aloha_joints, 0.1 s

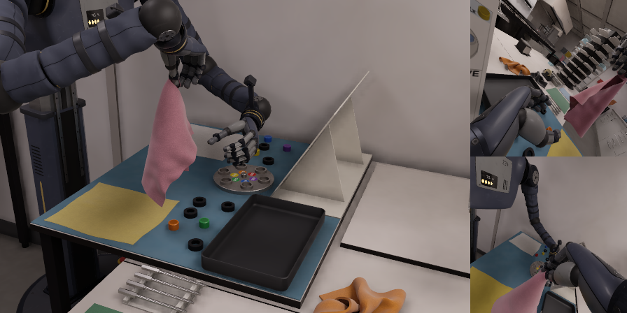R joints 60 39 -45 94 117 -92 -47, 451 -112 356, -26 21 -94, -21 94 27, 0, tips 12 45 125, 21 51 126, 4 52 126, -13 47 122, -28 49 109. L joints 13 28 -31 88 112 -48 -3, 468 32 161, -35 -92 -20, -94 35 1, 52, tips 15 -13 124, 21 -80 125, 4 -80 125, -13 -81 122, -27 -83 109. Torso joints 771. Base. Camera 1152 -938 670, -50 76 -41, 83 56 2
[0.234, 0.493, -0.533, 1.528, 1.951, -0.831, -0.057, 0.54, 0.015, -0.013, 0.124, 0.021, -0.080, 0.125, 0.004, -0.080, 0.125, -0.013, -0.081, 0.122, -0.027, -0.083, 0.109, 1.050, 0.676, -0.793, 1.636, 2.045, -1.606, -0.815, 0.00, 0.012, 0.045, 0.125, 0.021, 0.051, 0.126, 0.004, 0.052, 0.126, -0.013, 0.047, 0.122, -0.028, 0.049, 0.109, 0.771, 0.000, 0.000, 0.000]

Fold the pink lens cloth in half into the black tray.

[0.230, 0.471, -0.519, 1.491, 1.991, -0.872, -0.099, 0.54, 0.015, -0.013, 0.125, 0.021, -0.080, 0.126, 0.004, -0.080, 0.125, -0.013, -0.081, 0.122, -0.027, -0.083, 0.109, 1.056, 0.652, -0.804, 1.630, 2.065, -1.656, -0.854, 0.00, 0.016, 0.059, 0.120, 0.020, 0.044, 0.123, 0.004, 0.047, 0.124, -0.013, 0.047, 0.122, -0.028, 0.049, 0.109, 0.771, 0.000, 0.000, 0.000]
